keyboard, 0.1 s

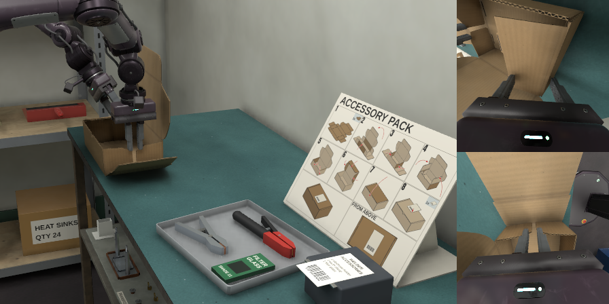R -244 580 1599, 0 100 1, -92 0 -39, 17. L -324 566 1836, 58 78 -25, -34 51 79, 74. Base. Camera 660, 0 35 94, 100 -1 0

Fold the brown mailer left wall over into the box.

R> z3 L> f3 s1 i3 j1 x4
